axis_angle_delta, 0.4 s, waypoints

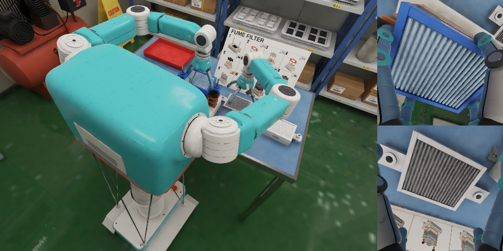R 561 -168 77, 0 0 -100, 22 98 0, 126, tips 0 -85 116, 85 0 116, 0 85 116, -85 0 116. L 420 4 180, 0 0 -100, 99 -16 0, 110, tips 0 62 125, 73 0 122, 0 -61 124, -73 0 122. Base. Camera -266 -366 836, 53 31 -79, 57 -82 6

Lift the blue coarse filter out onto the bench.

right position: 0.0 0.0 0.5; thumb: 0.0 -0.1 0.0; index: 0.0 0.0 0.0; middle: 0.0 0.0 0.0; ring: 0.1 0.0 0.0
left position: 0.2 0.5 7.8; rotation: 0.22 0.07 -0.97 0.1; gripper: 9.5; thumb: 0.0 -1.4 0.2; index: -2.6 0.0 0.5; middle: 0.0 3.0 0.0; ring: 2.6 0.0 0.6
base: 0.0 0.0 0.0
